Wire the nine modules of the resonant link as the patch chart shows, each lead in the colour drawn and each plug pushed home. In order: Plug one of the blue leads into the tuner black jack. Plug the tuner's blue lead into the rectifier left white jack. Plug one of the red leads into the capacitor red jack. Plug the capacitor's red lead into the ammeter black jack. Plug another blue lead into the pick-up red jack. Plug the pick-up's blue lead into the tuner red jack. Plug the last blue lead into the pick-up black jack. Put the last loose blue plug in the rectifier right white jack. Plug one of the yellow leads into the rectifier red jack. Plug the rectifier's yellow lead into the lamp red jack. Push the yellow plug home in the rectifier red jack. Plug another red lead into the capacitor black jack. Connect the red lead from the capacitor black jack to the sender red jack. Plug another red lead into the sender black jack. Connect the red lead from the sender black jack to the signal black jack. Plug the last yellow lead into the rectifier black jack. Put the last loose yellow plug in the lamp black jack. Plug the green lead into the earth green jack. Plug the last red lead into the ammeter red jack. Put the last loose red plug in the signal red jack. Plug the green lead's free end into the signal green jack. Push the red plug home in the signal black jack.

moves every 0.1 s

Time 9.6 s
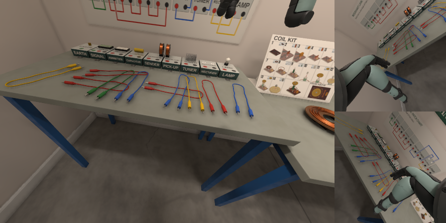C543 R524499290500600500485500599081t513490603i518589604m503590605e593491263 L417511271500600500515500401081t513510603i518411604m503410605e378513209 E489515

R501499499 L501498499
Rm500499500
Ri498500500m500484499
Ri496500500m500463488
Ri496500500m501452468
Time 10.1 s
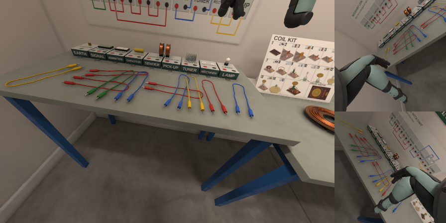C543 R524499290500600500485500599074t513490603i515589604m503563600e593491263 L418511271500600500515500401081t513510603i518411604m503410605e378513209 E489515

Ri497500500m502463463
Rm501483472
Rm501496487
Rm500499494
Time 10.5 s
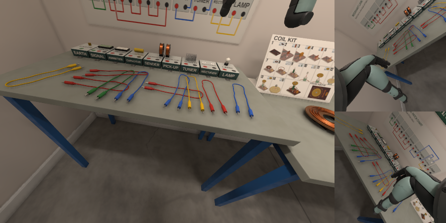C543 R524499290500600500485500599061t513490603i513589604m505537566e593491263 L418511271500600500515500401081t513510603i518411604m503410605e378513209 E489515

Rm500500496
Rm500500497 Lm500501500
Li498500500m500516499
Li497500500m500537488
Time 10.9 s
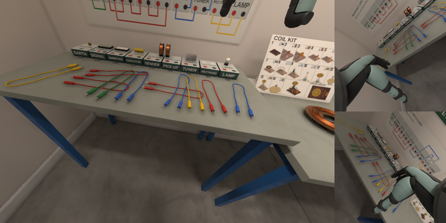C543 R524499290500600500485500599061t513489603i513589604m505537563e593491263 L418511271500600500515500401081t513510603i517411604m503420605e378513209 E489515

Li496500500m501547468
Li497500500m502537463
Li498500500m501517472
hold
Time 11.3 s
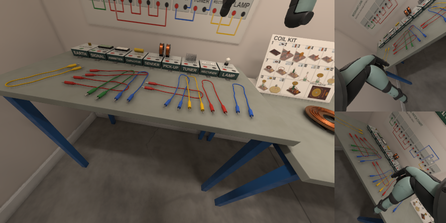C543 R524499290500600500485500599061t513489603i513589604m505537562e593491263 L418511271500600500515500401061t513510603i513411604m505463568e378513209 E489515

Lm500502494
Li500501500m500500496
R501497499t500506501i500495501 Lt500494501i500506501
R501496499t500509500i499490498 L501496499t500491499i499510497
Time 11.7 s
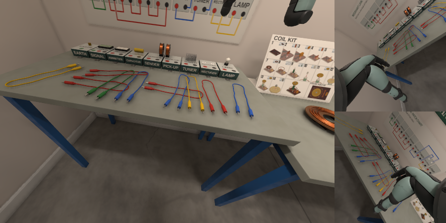C543 R524498290500600500485500599056t513492604i513586605m505537562e593490263 L418511271500600500515500401056t513508604i513415605m505463563e378513209 E489515

R501496499t500512495i500488494 L501495498t500488495i500515490
R501496499t500513489i500487487 L501495498t500487488i500513487
Rt500511487i500489488 L501496499t500488488i500510490
Rt500511491i500490493 Lt500489491i500510495
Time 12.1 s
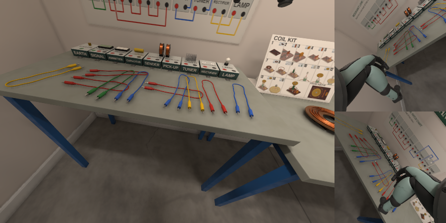C543 R524498290500600500485500599032t513508594i513568592m505537562e592490263 L418510271500600500515500401031t513491593i513432592m505463563e378512209 E489515

Rt501511495i501490498 Lt501489496i501510499
Rt501510498i501489500 Lt501491499
Rt501509499i501495500 Lt501495499i501505500
Rt500504500i500495500 Lt500496500i500504500
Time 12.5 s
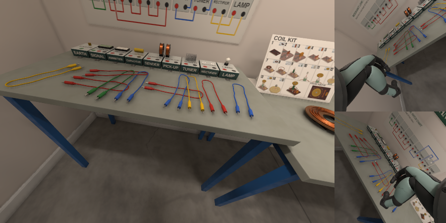C543 R524498290500600500485500599016t514519590i514559592m505537562e592490263 L418510271500600500515500401017t514482591i514441592m505463563e378512209 E489515

R501498498t500500501i500499499 Lt500499500i501503499
R501497498t499501499i501492497m500500499 L501497498t499503500i500502500
R501497498t500499500i500499500m501500500 L502496497t500498500
Rt500502499i500499500m501500500 L502497498t500496498i500505498m500500499
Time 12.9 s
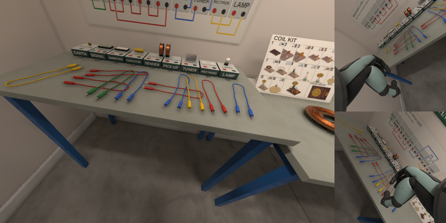C543 R524497289500600500485500599013t514520590i515554591m506537562e592490262 L418509270500600500515500401015t514481591i514443592m505463562e378512209 E489515

Rt501509497i501494498m500500499 Lt501487496i502512495m501500497
Rt500501500i500500501m499500500 Lt501498500i500499500m501500500
Rt500500501i499502501 Li499496502m500500501
R502495498i499505502m500500501 L501495498t500504502
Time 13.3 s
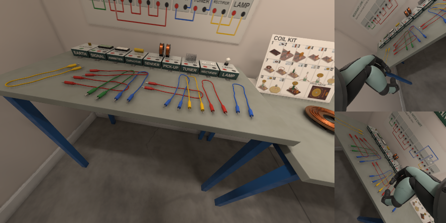C543 R524497289500600500485500599010t514523590i515555591m505536562e592490262 L418509271500600500515500401010t515477590i515445591m505463562e378512209 E489515

R502490497501500500500e502491495 L501490497501500500500e501492499
R501485496e503483492 L501485496e501485495
R501481495e503479491 L502480495e501478492
R501479497e503477491 L502478496e502475493
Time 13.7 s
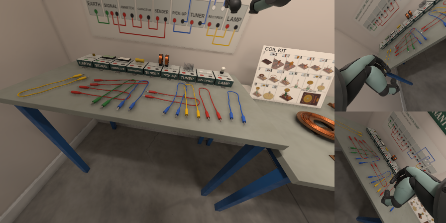C540 R523499293500600501485499599011t514522591i514556592m505537562e592492264 L417512274500600501516501401012t514478591i514444592m505463562e378516212 E489515

R501475499e502474490 L501475498e503473494
R501473499501500501500e500473490 L501472499501500501500e503472495
R501475499e501475492 L501475499e503473494
R501478499500500500500e501476493 L501477499e502474493
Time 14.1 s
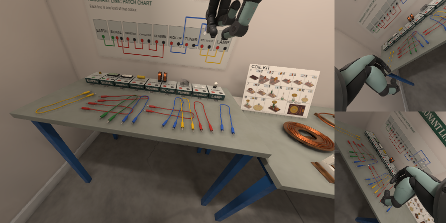C536 R521503302499600501484499599011t514522591i514556592m505537562e591495268 L416516282500600501516501401012t514478591i514444592m505463562e378518217 E489515

R501478499e500476493 L501478499e502474493
R501480499e501478494 L501480499e502475493
R501480499e501478494 L501479499e502476494
R501480500e501478494 L501479499e502476495
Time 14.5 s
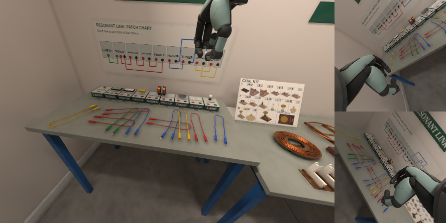C532 R520508310500600501484499599011t514522591i514556592m505537562e590498273 L414521290499600501517501401012t514478591i514444592m505463562e377521221 E489515

R501479500e500477494 L501479499e502475495
R501478499e500476493 L501477500e503474496
R501479499e500477494 L501478500e503475496
R501479500e499478494 L501479499e502476496
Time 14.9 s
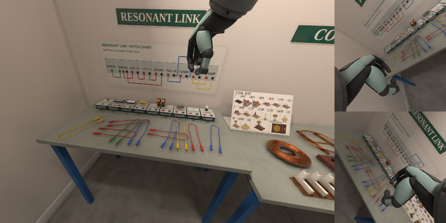C529 R518513318500600501483499599011t514522591i514556592m505537562e589500278 L413525297500600501517501401012t514478591i514444592m505463562e377523226 E489515

R501480500e499478495 L501480499e502477497
R501479500e499478495 L501479500500500500500e502477497
R501478500e499477494 L501478500e503476497
R501479499e498478494 L501478499e503477498
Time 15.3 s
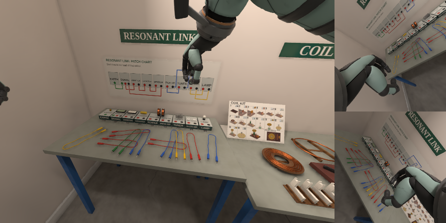C525 R517516325500600501483499599011t514522591i514556592m505537562e587502282 L411528305500600501517501401012t514478591i514444592m505463562e377525230 E489515

R501481499e498480495 L501480499e502479498
R501481500e498481496 L500481500e502480499
R501481500e498480496 L501481500500500500500e502480499
R501482500500500500500e498480496 L501481500e502479499
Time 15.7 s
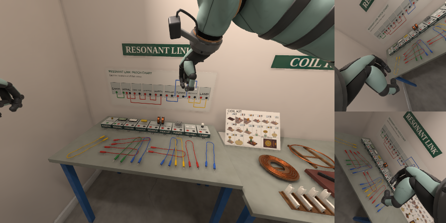C523 R516519332500600501483499599011t514522591i514556592m505537562e586504285 L410531311500600501517501401012t514478591i514444592m505463562e377526235 E489515

R501481500e498480496 L501480500e502479499
R501480500e497479496 L501480500e502479500
R501480500e498479496 L501480500500500500500e502479500
R501481500e498479497 L501480500e502479500
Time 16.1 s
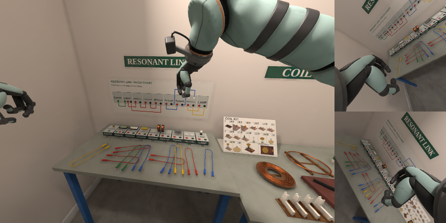C521 R514522338500600501483499599011t514522591i514556592m505537562e584505289 L409534317500600500517500402012t514478591i514444592m505463562e377528239 E489515

R501483500500500500500e499480497 L501483500500500500500e502480499
R501487500e499483498 L501487500e501484499
R500491500e499490499 L501491500e501491501
R500497501499500500500e498496500 L500495500500500500500
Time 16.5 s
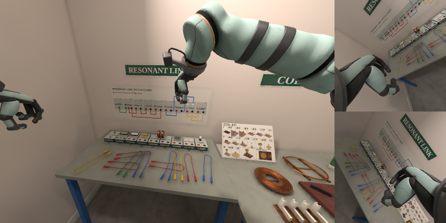C519 R513525342500600500483500598011t514522591i514556592m505537562e583505292 L408537321500600500518500402012t514478591i514444592m505463562e377528242 E489515

L500498500
hold
hold
L502497497
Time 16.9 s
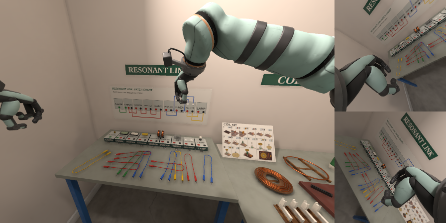C519 R513525342500600499483501599011t514522591i514556592m505537562e583505291 L408537321500600500517500402012t514478591i514444592m505463562e377528242 E489515

R502497497 E500501
E504514
E511541
E520574
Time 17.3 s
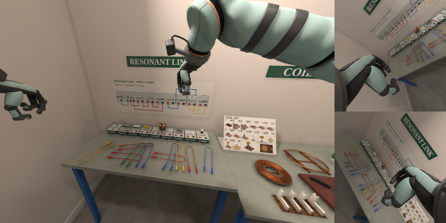C525 R517523342500600500485500599011t514522591i514556592m505537562e585503289 L411535323500600500515500401012t514478591i514444592m505463562e377526246 E491521

E527602
E530615
E529610
E523586
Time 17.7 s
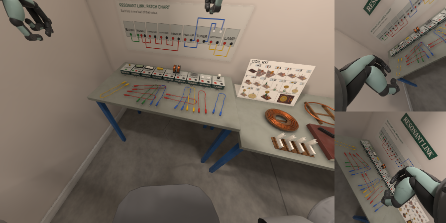C552 R531513343500600500498500600011t514522591i514556592m505537562e592493282 L423525338500600500502500400012t514478591i514444592m505463562e381516265 E498548

E514552
hold
hold
hold
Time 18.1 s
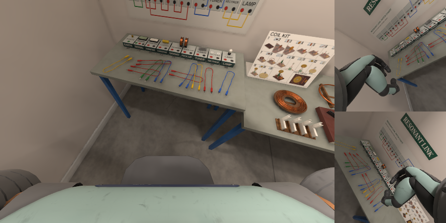C559 R535511344500600500502500600011t514522591i514556592m505537562e593491281 L427523343500600500499500400012t514478591i514444592m505463562e382514271 E500555

hold
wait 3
B505502498
B513506494
B522510489
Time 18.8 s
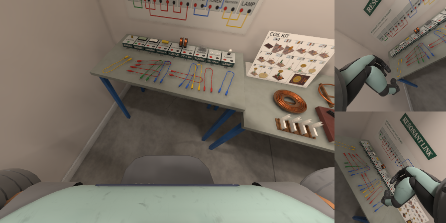C559 R535510344500600500502500600011t514522591i514556592m505537562e592491283 L427522343500600501499501400012t514478591i514444592m505463562e381514274 E500555

R498501505500500500500 B531513485
B538516482
B545519479
B551521476
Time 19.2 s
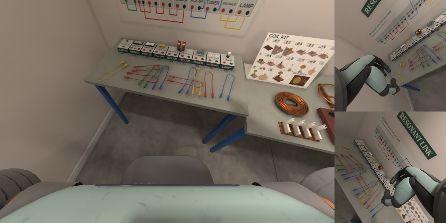C559 R535511344500600500502500600011t514522591i514556592m505537562e593491282 L427523343500600500499500400012t514478591i514444592m505463562e382514273 E500555

R500498500 B556522474
B559524472
B562525471
B563526471
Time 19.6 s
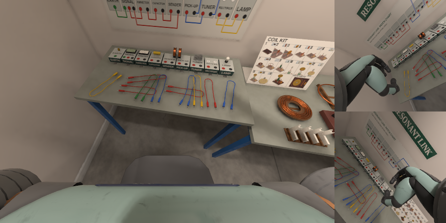C559 R535511344500600500502500600011t514522591i514556592m505537562e593491281 L427523343500600500499500400012t514478591i514444592m505463562e382514272 E500555

B563526471
B561525471
B558524473
B554522475
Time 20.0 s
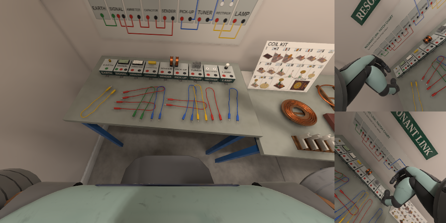C560 R535511344500600500502500600011t514522591i514556592m505537562e594491280 L427523343500600500499500400012t514478591i514444592m505463562e382514271 E500555

B549520477
B543518479
B536515483
B528511487
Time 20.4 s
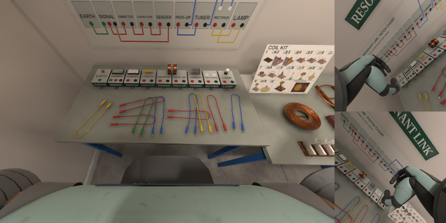C560 R535511343500600500502500600011t514522591i514556592m505537562e594491279 L427523342500600500499500400012t514478591i514444592m505463562e382514270 E500555

B519508491
B511505495
hold
hold
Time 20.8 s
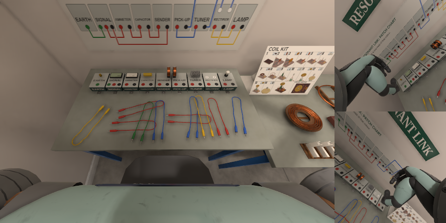C560 R535511343500600500502500600011t514522591i514556592m505537562e594491279 L427523342500600500499500400012t514478591i514444592m505463562e382514270 E500555

hold
hold
hold
hold
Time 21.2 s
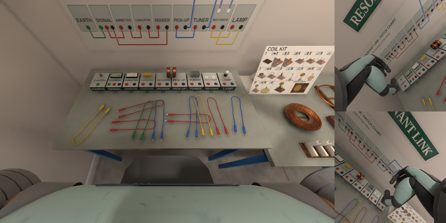C559 R535511344500600500502500600011t514522591i514556592m505537562e593491281 L427523343500600500499500400012t514478591i514444592m505463562e382514272 E500555

hold
hold
hold
R501499498 L501498498
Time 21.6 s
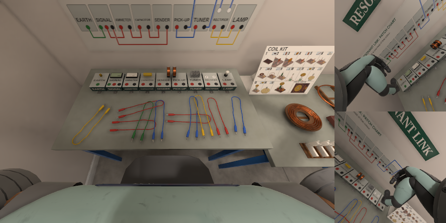C559 R535511344500600500502500600011t514522591i514556592m505537562e594491281 L427523343500600500499500400012t514478591i514444592m505463562e382514271 E500555

R502503500499498502500
R504510502497496504500e509507501
R507518503495494507500e515510499
R510525502494492512500e522516498
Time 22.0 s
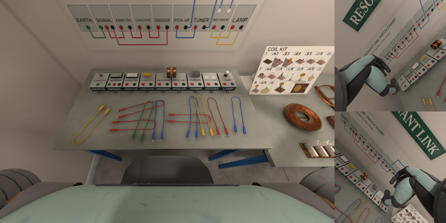C559 R536516345494600496496504600011t514522591i514556592m505537562e597494281 L427523343500600500499500400012t514478591i514444592m505463562e382514272 E500555

R511529500493490517500e528522496
R511531499493491523500e532525492
R512531498493493529500e535528487
R515528497494497535500e537531481
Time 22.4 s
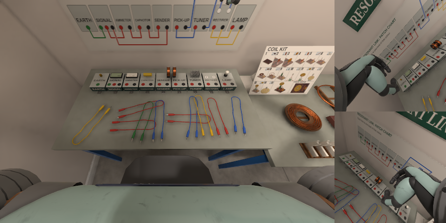C559 R539530345463592483480510598011t514522591i514556592m505537562e611504277 L427523343500600500499500400012t514478591i514444592m505463562e382514271 E500555

R520522498495504539500e536531475
R528515502496513541500e534529468
R540512506497522542500e531528462
R554511510498530540500e527525457
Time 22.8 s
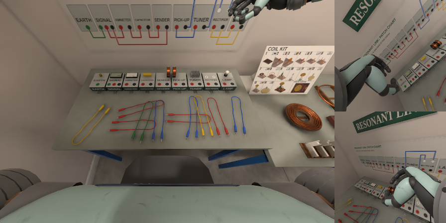C559 R547536345421560488489505599011t514522591i514556592m505537562e625517262 L427523343500600500499500400012t514478591i514444592m505463562e382514271 E500555

R569515512498538536500e521520454
R583522508496544530500
R592531499493547523500
R594538488491548517500
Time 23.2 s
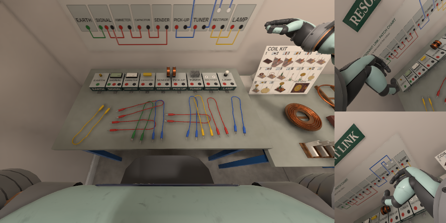C559 R584545351413513548550519585011t514522591i514556592m505537562e632523241 L427523343500600500499500400012t514478591i514444592m505463562e381514272 E500555

R590542476489546512500
R581543466487542507500e497498464
R568538461487536503500
R553532461488530501500
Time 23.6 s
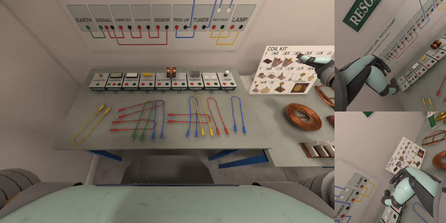C559 R621563339455516588585538536012t514522591i514556592m505537562e631522225 L427523343500600500499500400012t514478591i514444592m505463562e382514272 E500555

R537524466490522501500
R523514476492514500500
R510506488496507500500
hold
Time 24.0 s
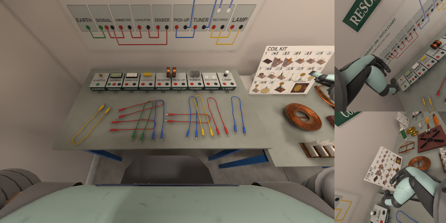C559 R633571329476526594590542511012t514522591i514556592m505537562e629520220 L427523343500600500499500400012t514478591i514444592m505463562e382514272 E500555

R500499499
hold
hold
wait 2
R498498499
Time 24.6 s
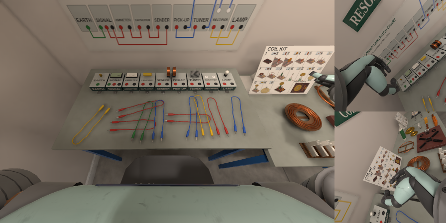C559 R633571329477526594590542511012t514522591i514556592m505537562e629520220 L427523343500600500499500400012t514478591i514444592m505463562e382514272 E500555

hold
hold
hold
R499500500499501500500
R499505502497502500500
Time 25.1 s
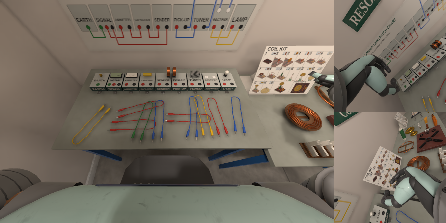C559 R633571329477526594590542510012t514522591i514556592m505537562e629520220 L427523343500600500499500400012t514478591i514444592m505463562e382514272 E500555

R497514505494505501500
R494526507489509501500
R489539505483511501500
R481550501476511500500
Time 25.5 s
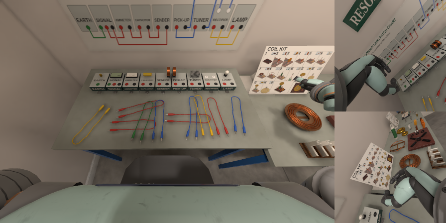C559 R631583331487541590590544493012t514522591i514556592m505537562e632522232 L427523343500600500499500400012t514478591i514444592m505463562e382514272 E500555

R472557492469510498500
R463558482463506495500
R457554473459501494500
R454546468458496494500e490529556
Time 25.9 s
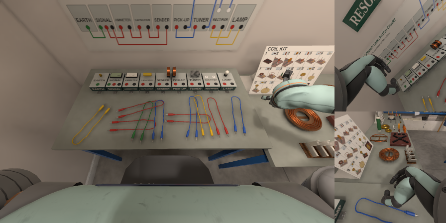C559 R616610323498582558590527465012t514522591i514556592m505537562e632532255 L427523343500600500499500400012t514478591i514444592m505463562e381514272 E500555

R455535467461491494500e487531548
R460524469465488495500e486527540
R468515475472488496500e487522531
R477509483480490498500e490517521
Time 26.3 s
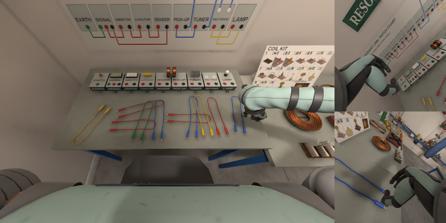C559 R599622309500600510596503472012t514522591i514556592m505537562e627543272 L427523343500600500499500400012t514478591i514444592m505463562e382514271 E500555

R487504490489494499500e494511511
hold
hold
hold
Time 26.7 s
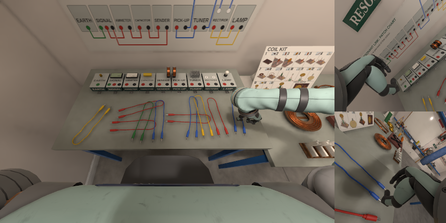C559 R596624307500600500597500478012t514522591i514556592m505537562e626547275 L427523343500600500499500400012t514478591i514444592m505463562e382514272 E500555

hold
hold
hold
hold
hold
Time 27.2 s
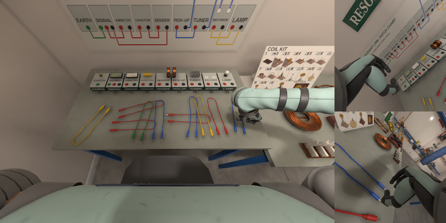C559 R596624307500600500597500477012t514522591i514556592m505537562e626547275 L427523343500600500499500400012t514478591i514444592m505463562e382514272 E500555

R500506499
R501514499500499500500
R501521498
R500526498
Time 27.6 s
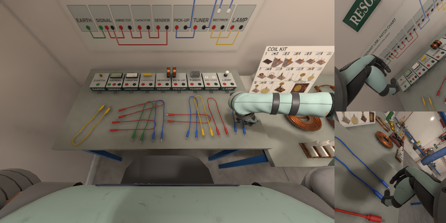C559 R596632307500600500598500478012t514522591i514556592m505537562e625551276 L427523343500600500499500400012t514478591i514444592m505463562e382514272 E500555

R500528498500499500500
R500527497
R500522498
R500516498
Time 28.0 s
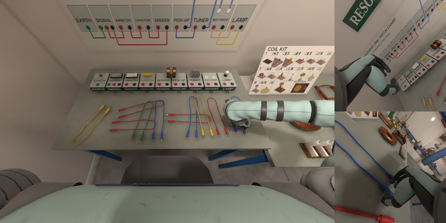C559 R596644306500600499598500479012t514522591i514556592m505537562e623559277 L427523343500600500499500400012t514478591i514444592m505463562e382514272 E500555

R500510499
R500506499
R500502499
hold
hold
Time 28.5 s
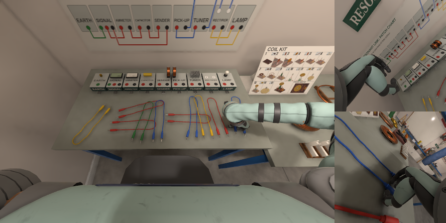C559 R596646306500600500598500479011t514522591i514556591m505537562e623561278 L427523343500600500499500400012t514478591i514444592m505463562e382514272 E500555

Rt501503500i500498501
Rt501505500i501495501
hold
Ri500495500
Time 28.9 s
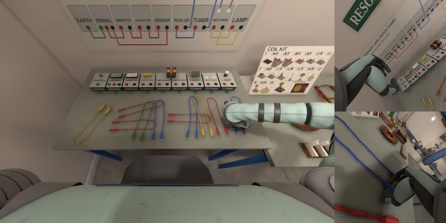C559 R596646306500600500598500479005t515527590i515552591m505537562e623561278 L427523343500600500499500400012t514478591i514444592m505463562e382514272 E500555

Ri500496500
Rt500501500i500496501
Rt500502500i501496501
Rt500501499i500497499
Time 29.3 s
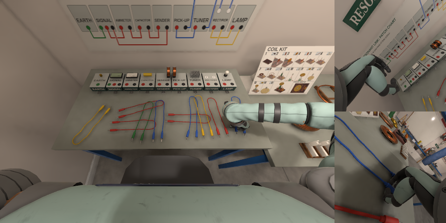C559 R596646306500600500598500479002t515528591i516548591m505537562e623561277 L427523343500600500499500400012t514478591i514444592m505463562e382514272 E500555

Rt501510494i502491494m500500498
Rt502518489i503484488m500500497
Rt503519488i504483488
Rt503519489i503482489m500500497
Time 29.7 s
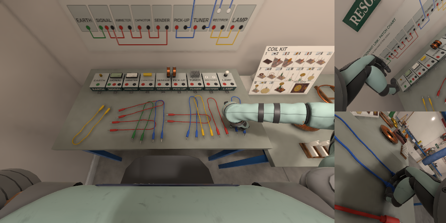C559 R596646306500600500598500479000t514530588i516547590m505537560e623561277 L427523343500600500499500400012t514478591i514444592m505463562e382514272 E500555

Rm500500497
Ri504482488
Rm500500497
R500499499
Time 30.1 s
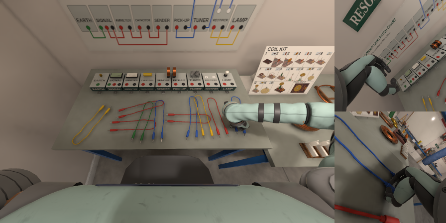C559 R596646306500600500598500479000t515530589i516547590m505537557e623561277 L427523343500600500499500400012t514478591i514444592m505463562e382514272 E500555

R500495499
R500488499m500500498
R500478500
R499470502501500500500
